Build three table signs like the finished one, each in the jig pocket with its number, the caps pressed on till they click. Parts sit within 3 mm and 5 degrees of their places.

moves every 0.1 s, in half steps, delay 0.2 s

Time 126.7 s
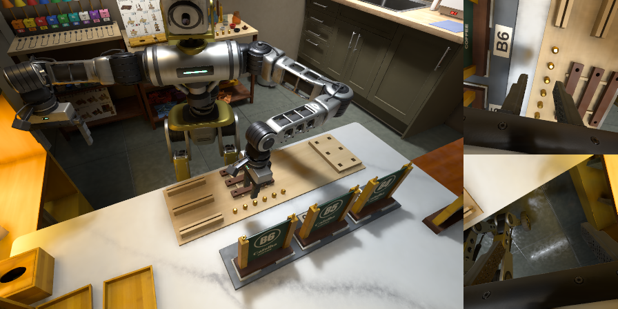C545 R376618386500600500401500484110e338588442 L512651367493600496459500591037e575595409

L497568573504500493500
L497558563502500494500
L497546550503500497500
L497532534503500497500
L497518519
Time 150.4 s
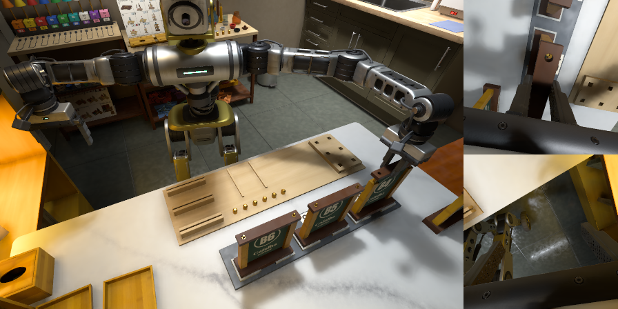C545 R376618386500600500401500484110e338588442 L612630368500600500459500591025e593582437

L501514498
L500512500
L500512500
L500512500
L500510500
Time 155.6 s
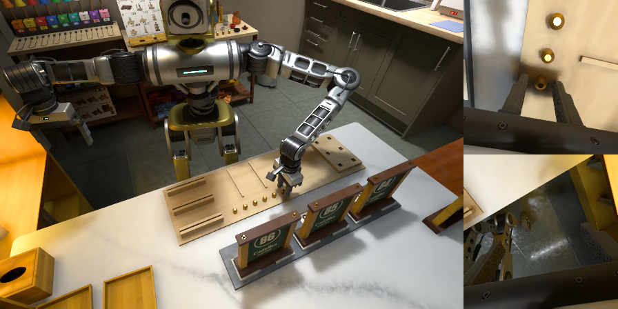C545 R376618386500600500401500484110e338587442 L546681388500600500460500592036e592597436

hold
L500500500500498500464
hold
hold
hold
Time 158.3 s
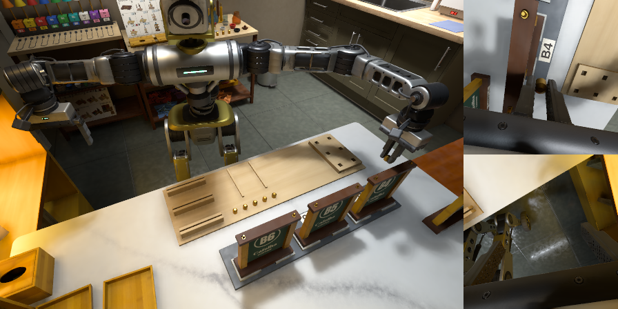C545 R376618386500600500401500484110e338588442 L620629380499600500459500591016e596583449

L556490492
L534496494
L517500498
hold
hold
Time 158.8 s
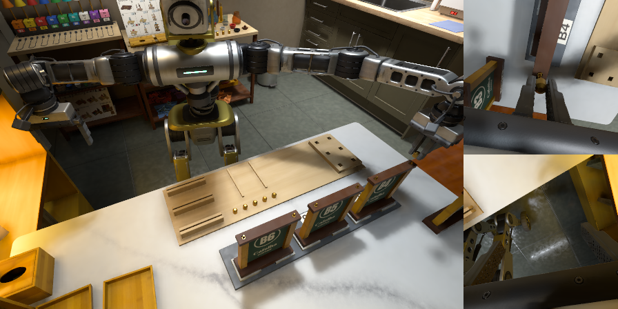C545 R376618386500600500401500484110e338588442 L635624378500600500459500591016e592580436

hold
L500512500
L500524500
L501528498
L500524500
L500520500
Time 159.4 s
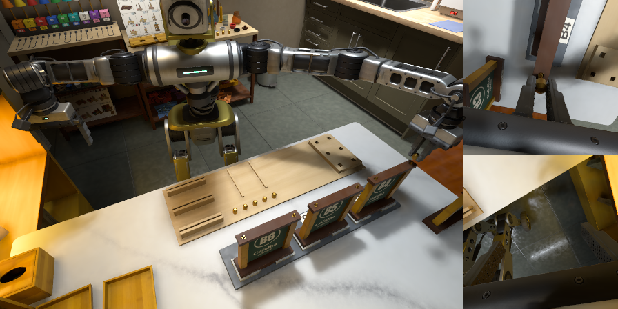C545 R376618386500600500401500484110e338588442 L635627378500600500459500591016e592581436

L502520501
L502520501
L502518501
L502524501
L503528500
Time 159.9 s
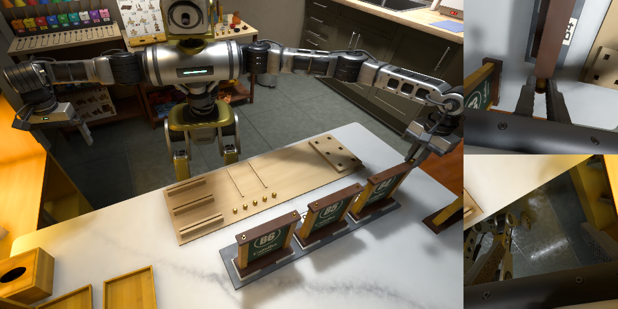C545 R376618386500600500401500484110e338588442 L636632378500600500459500591016e593583436

hold
hold
L503522503
hold
L503520503
L502510501
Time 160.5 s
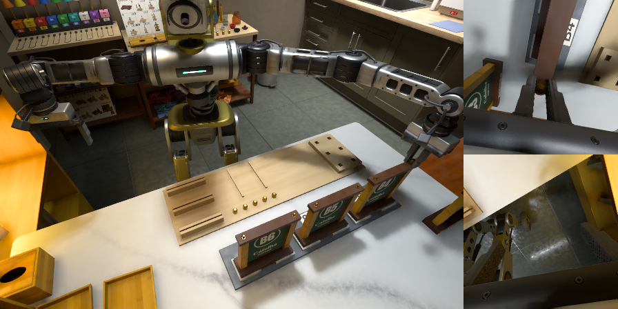C545 R376618386500600500401500484110e338588442 L635633378501600499459501591016e593583436

L502502501503500500510
L500500500503500500508
L500496500
L500478500
L500462500
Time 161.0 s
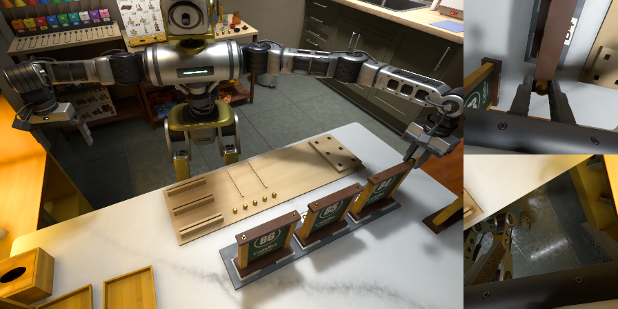C545 R376618386500600500401500484110e338588442 L636633378500600501459500591024e593583436

L500470500
L500488500500500500476
L500500500
L500506500
L502518501
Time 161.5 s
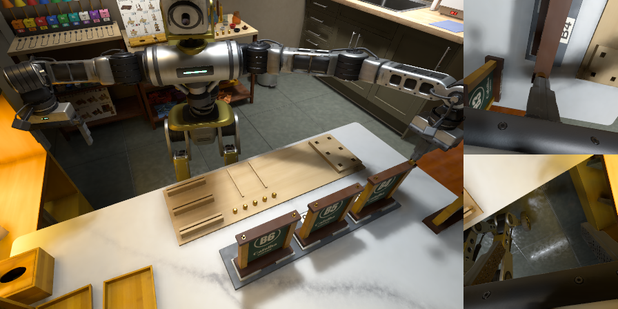C545 R376618386500600500401500484110e338588442 L636627378500600501459500591000e592581435

L502528501
L502530501
L504536501
hold
hold
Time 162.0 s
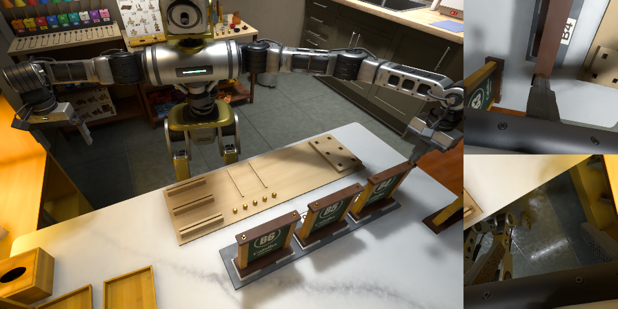C545 R376618386500600500401500484110e338588442 L635629378501600499459501591000e593582436

L506536502
hold
L506532502
L503516503
L500498503
L486494501
L466494503500500500510
L436498504500500500507
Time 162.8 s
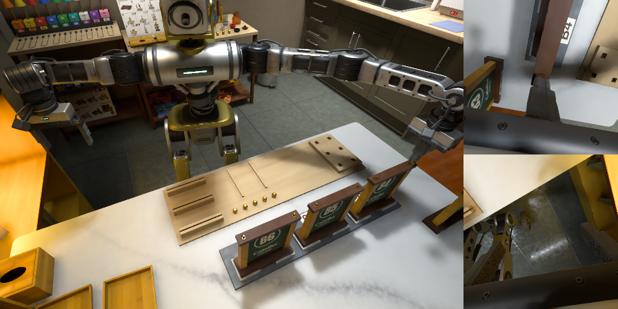C545 R376618386500600500401500484110e338588442 L636629378500600501459500591000e593582436

L412504505499500502509
L398514506
L393522507500500500504
L396534507
L398544506500500503504
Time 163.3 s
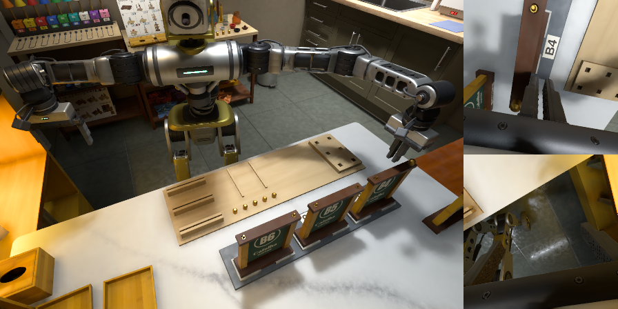C545 R376618386500600500401500484110e338588442 L617629379501600500459500591008e596583448

L401554506
L407560506499500502503
L408560504
L407560506500500503504e500504484
L407560506
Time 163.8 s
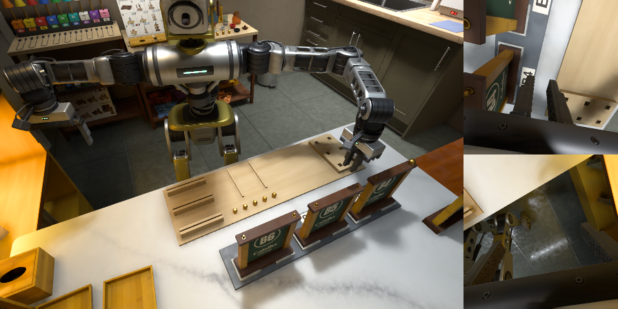C545 R376618386500600500401500484110e338588442 L589642381501600500459500591019e596586453

L410558505500500500504
L408560507
L407560506499500502503
L408560507
L411560507500500500503
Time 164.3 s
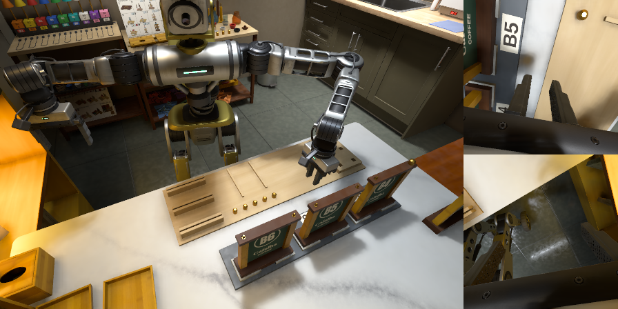C545 R376618386500600500401500484110e338588442 L564658382501600500459500591027e595589446

L418554505e478524442
L431544505
L452530502
L472518503
L489508501
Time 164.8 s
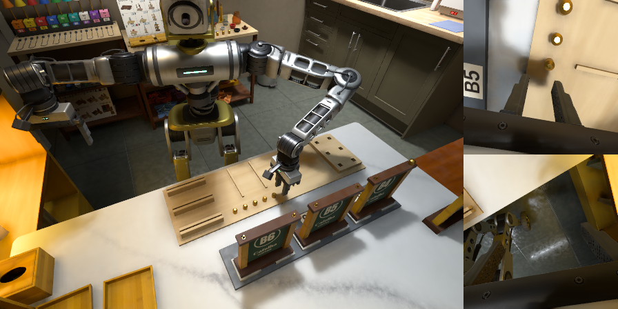C545 R376618386500600500401500484110e338588442 L541674384501600500459500591033e590596431

L497502500
hold
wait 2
L500514500
L500528500
L500532500
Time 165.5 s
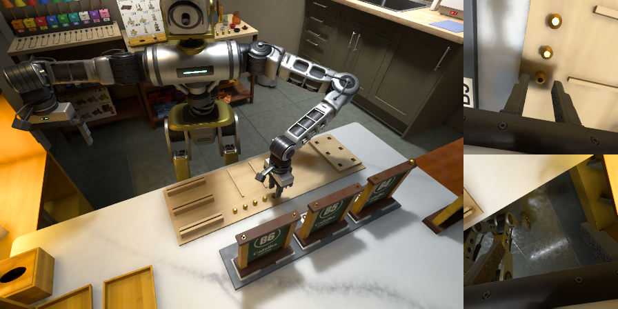C545 R376618386500600500401500484110e338588442 L537676384501600500459500591033e588598429

L500526500
L500514500
hold
L500500500
L500500500499500502467
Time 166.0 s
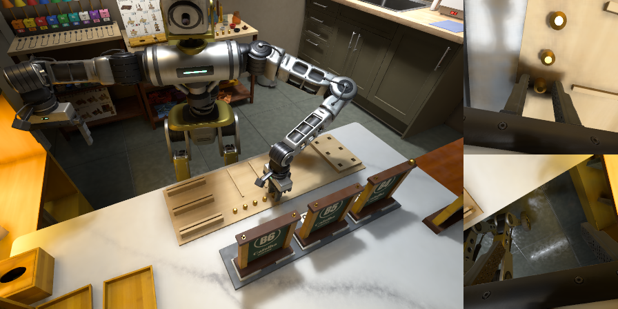C545 R376618386500600500401500484110e338588442 L537683384501600500459500591033e587601428

hold
hold
hold
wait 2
L500490500
L503478500
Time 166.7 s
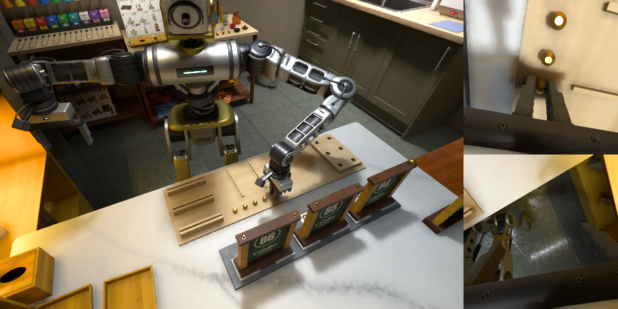C545 R376618386500600500401500484110e338588442 L537683384500600499459500591016e588601428

L514468496
L529462490
L548448483
L565436478
L573428478
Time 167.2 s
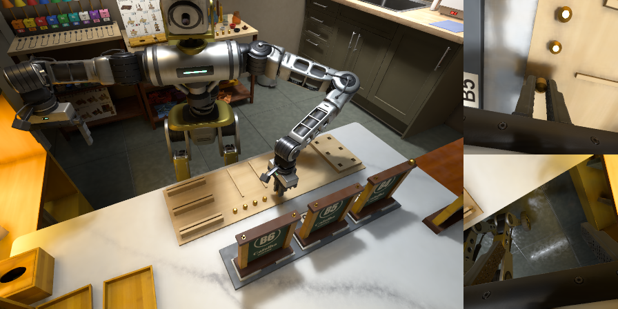C545 R376618386500600500401500484110e338588442 L541675383500600499459500591016e589598431

L576426477
L576424475
L576424475
L576426475
L577426476
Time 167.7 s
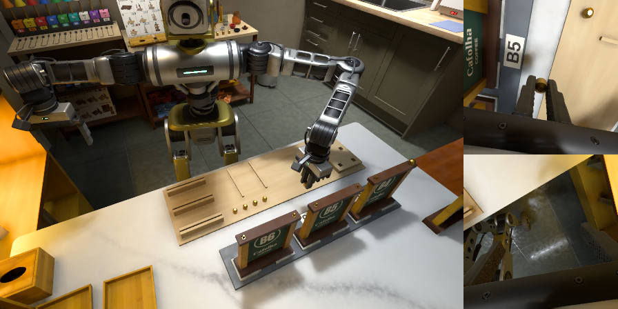C545 R376618386500600500401500484110e338588442 L562654376499600499459500591016e594590440

L576426477
Re499500502 L577426476e498476493
L581432474
L583440473
L579456474
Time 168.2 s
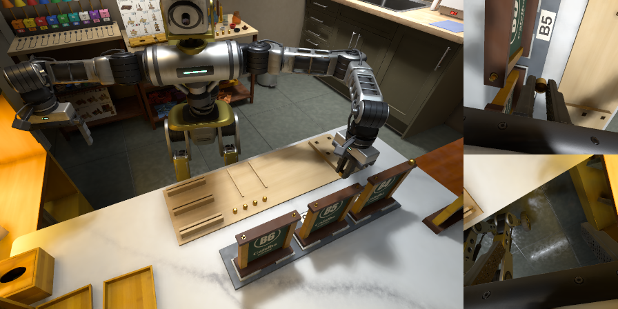C545 R376618386500600500401500484110e338588442 L583633370499600500459500591016e594584442

L572470476
L552486484
L532496490
L517500496
hold
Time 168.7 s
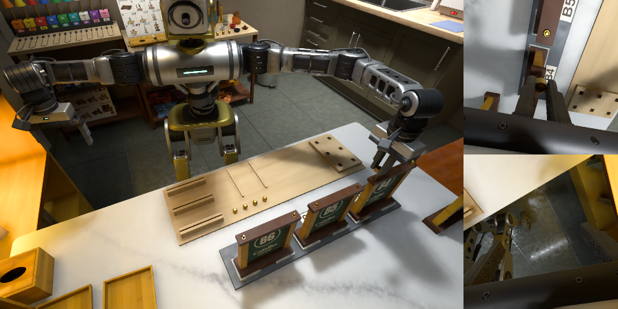C545 R376618386500600500401500484110e338588442 L601625364499600500459500591016e592581435

hold
hold
hold
L500512500
L500524500
L501528498
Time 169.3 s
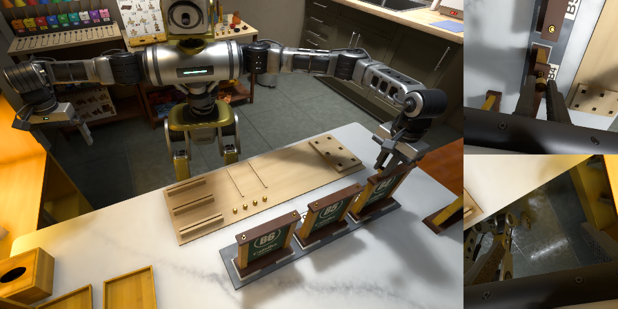C545 R376618386500600500401500484110e338588442 L603625364500600500459500591016e592581435

L500524500
L500520500
L500516500
L500512500
L500508500
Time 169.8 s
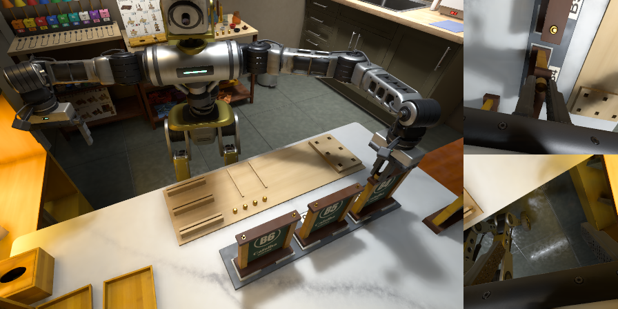C545 R376618386500600500401500484110e338588442 L603631364500600500459500591016e592583435

hold
hold
L500500500
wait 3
L501502498500500500510
L501502498500500500508
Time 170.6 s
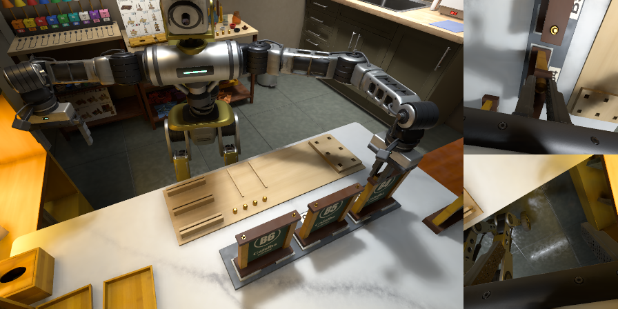C545 R376618386500600500401500484110e338588442 L603632364500600500459500591016e592583435

hold
hold
L499498502
L499484502
L500468500
L500472500
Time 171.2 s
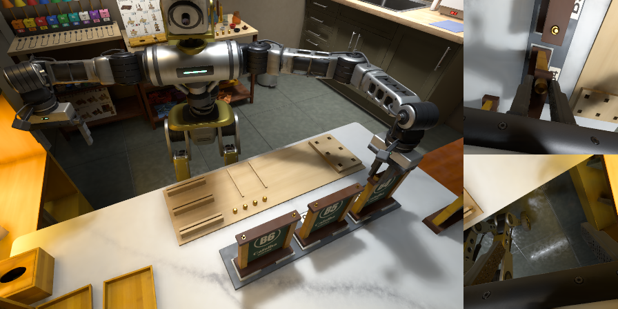C545 R376618386500600500401500484110e338588442 L603632364500600500459500591024e592583435

L500486500501500498476
hold
L500504500500500500500
L500516500
L502528501
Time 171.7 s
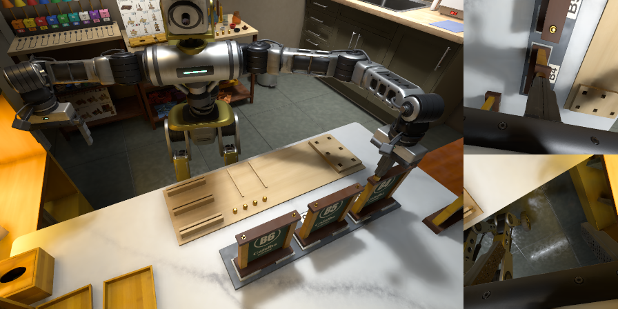C545 R376618386500600500401500484110e338588442 L603627364500600500459500591000e592582435

L502530501
L503536503
hold
hold
L503516503
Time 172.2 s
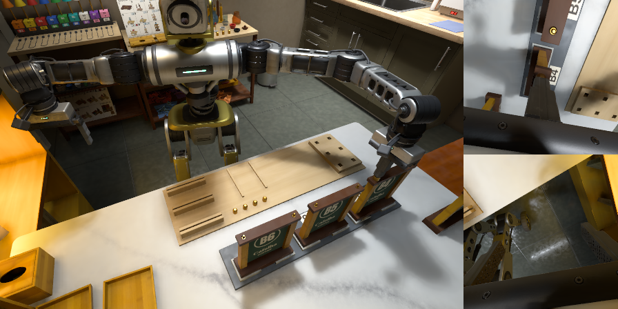C545 R376618386500600500401500484110e338587442 L603629364500600498459502591000e592582435

L500498503
L487494503
L469494506500500500510
L443498512500500500507
L421504517500500500507
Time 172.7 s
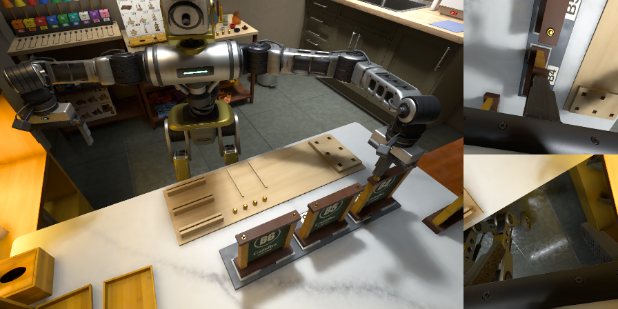C545 R376618386500600500401500484110e338588442 L601628364500600500459500591000e592582435

L407514521
L403524523500500500504
L407538521
L411550520500500503504
L418562517e498510490
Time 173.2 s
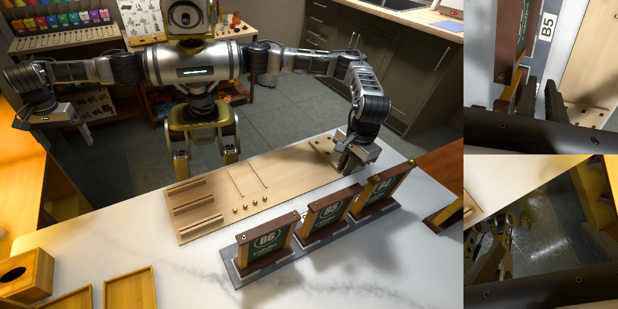C545 R376618386500600500401500484110e338588442 L577632369501600499459501591013e594584439

L423568517502500501504
L425570515
L425572518500500500505
L425570518
L426570517500502503504
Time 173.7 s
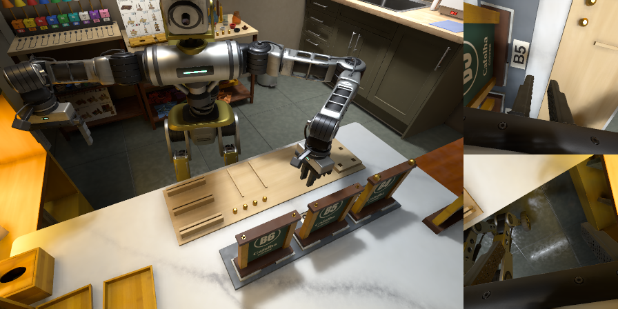C545 R376618386500600500401500484110e338588442 L555650374501600500459500591026e593588436

L425572515
L428570515500500500503
L436560514
L447550513
L463536511e484516479
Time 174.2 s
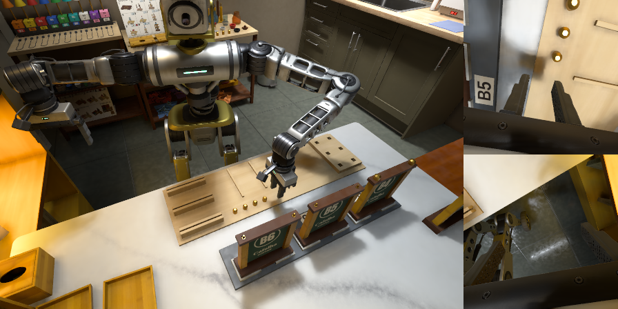C545 R376618386500600500401500484110e338588442 L535669378500600500460500591033e588596426

L478522505e489508485
L490508499e495502493
hold
hold
hold
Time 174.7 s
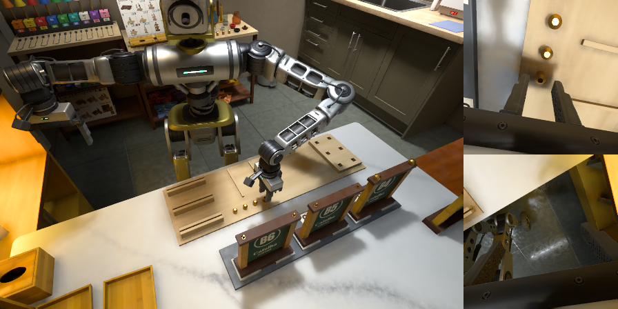C545 R376618386500600500401500484110e338587442 L528676380500600500459500591033e583601421

L500514500
L500528500
L500530500
L502524501
L502514501
L500506500
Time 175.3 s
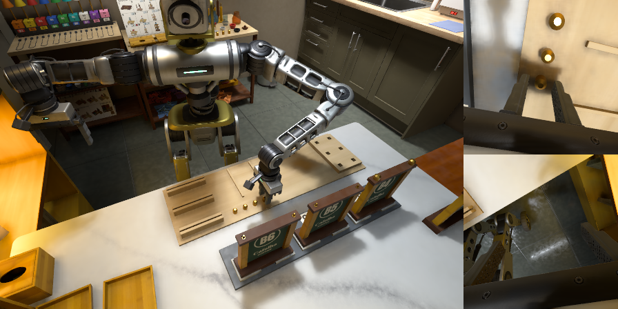C545 R376618386500600500401500484110e338587442 L528681380500600500460500591033e583603421

hold
L500500500500500500467
hold
hold
hold
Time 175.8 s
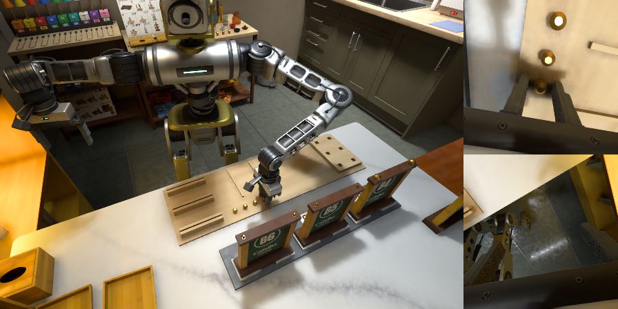C545 R376618386500600500401500484110e338587442 L528683380500600500460500592033e582604421

hold
hold
L500484500
L504466498
L520440491
L537420484
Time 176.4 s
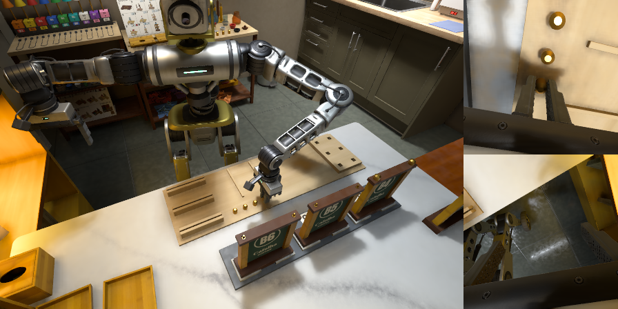C545 R376618386500600500401500484110e338587442 L528680380500600500460500591016e583603421

L555416478
L568420471
L575422469
L575424469
L575426469
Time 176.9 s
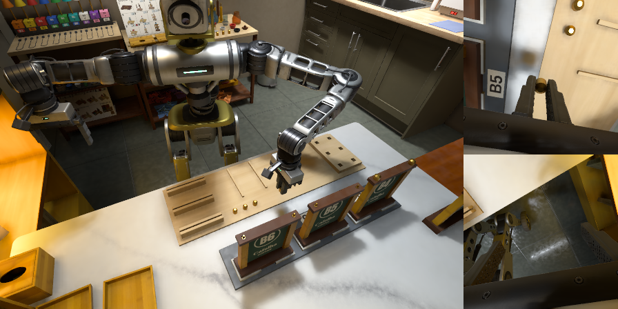C545 R376618386500600500401500484110e338587442 L542659374500600500460500592016e588594427

L575426469
L577424467
L577426467
L579430467e497474497
L582438467e495472491
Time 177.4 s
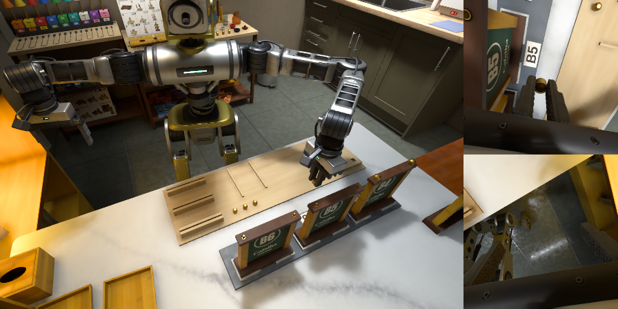C545 R376618386500600500401500484110e338587442 L563638366500600500460500591016e591586432

L579454467
L571470471
L552484478
L533496486
L516500493
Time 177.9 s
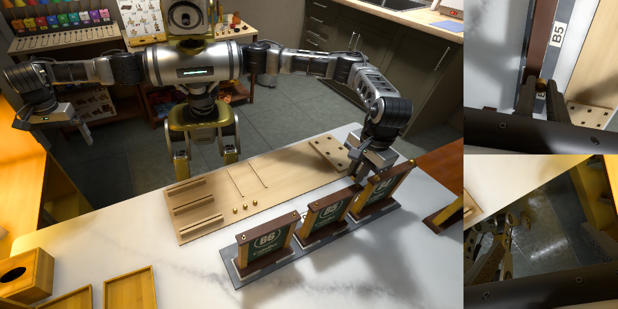C545 R376618386500600500401500484110e338588442 L584625358499600500460499591016e590581429

hold
hold
hold
L500512500
L500524500
L500528500
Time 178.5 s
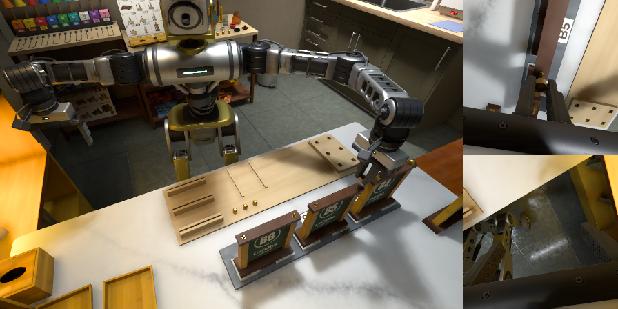C545 R376618386500600500401500484110e338588442 L587625356500600500460500591016e589580428

L499524502
L499520502
L500518500
L501512498
L500506500
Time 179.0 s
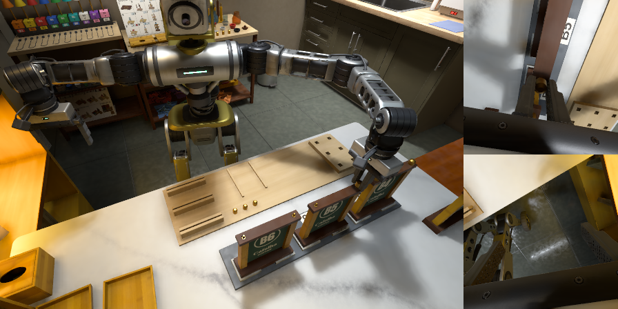C545 R376618386500600500401500484110e338588442 L587631356500600500460500592016e590583428

hold
hold
hold
L500500500
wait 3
L500500500500500500510
L500500500500500500508
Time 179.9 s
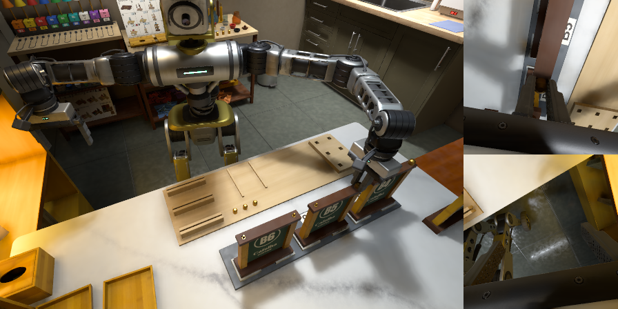C545 R376618386500600500401500484110e338588442 L587632356500600500460500591016e590583428

hold
hold
L500494500
L500478500
L500468500
